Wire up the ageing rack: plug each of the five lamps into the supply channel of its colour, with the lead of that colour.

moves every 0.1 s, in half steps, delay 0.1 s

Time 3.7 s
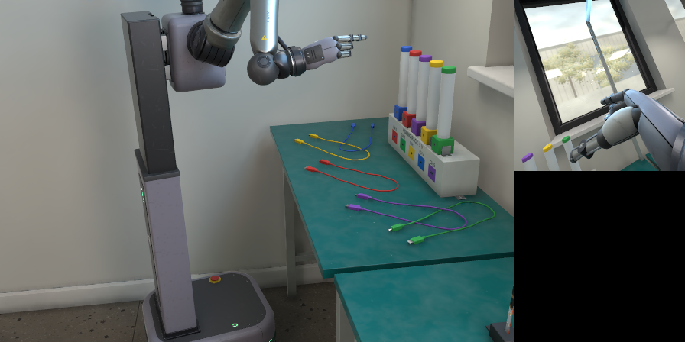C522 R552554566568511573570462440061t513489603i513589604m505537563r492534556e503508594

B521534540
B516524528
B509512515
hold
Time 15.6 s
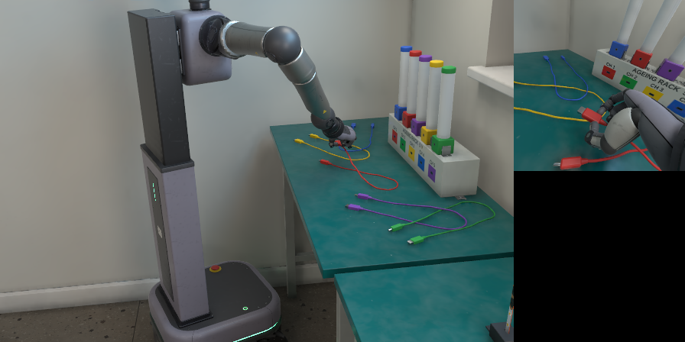C522 R561649657489583554597498524006t514525590i515551592m506537555r492536549e515557590

R533502522498544499500m500500501e540498526
R536502527498552501500e557496543
R539504531498562501500
R543504536498570501500
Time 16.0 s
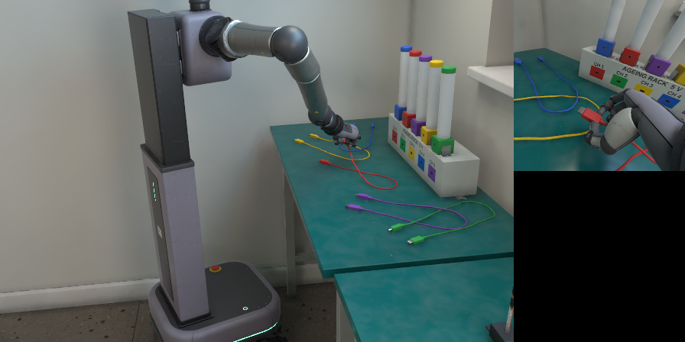C522 R566649660501584555600497502006t514525590i515551592m506537556r492536550e521557594

R544508540498576501500
R542508540498578501500
R541508539500578500500t501503499i501496498
R541506537498578499500t501504499i501495498m500500499r500500499
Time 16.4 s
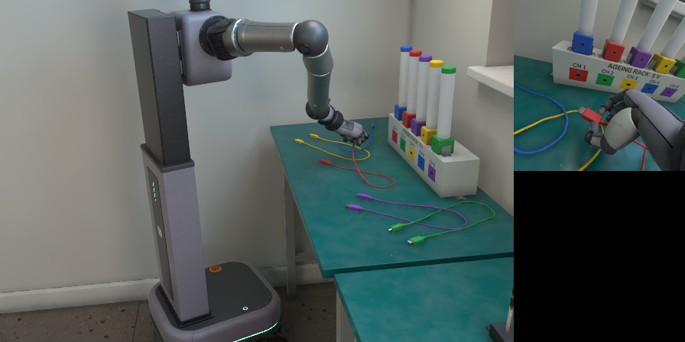C522 R576651667526584548589498455006t514525590i515551592m506537556r492536550e538557614

R539506537498578499500t501505498i501495497m500500498r500500498
R539506535498578501500i501494497
R537506536500578500500i501495497m500500498
R539504535500578500500i501494497r500501499
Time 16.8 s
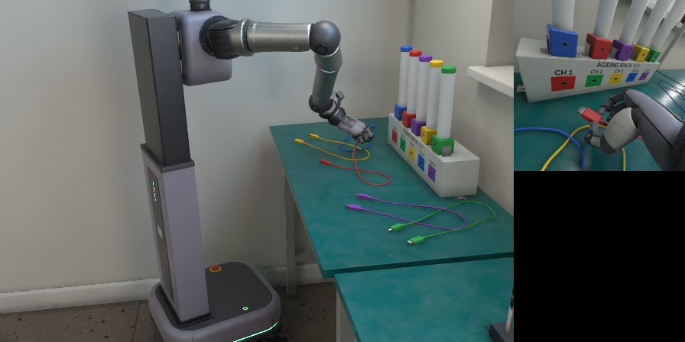C522 R583652672543584533565497424006t515525590i515551592m506537554r492536548e545560628

R544504534498574501500t500506498
R553506533498570501500t500504499i501496498
R553506527501552502500t500505498i501495497
R550504517501530502500i501494497
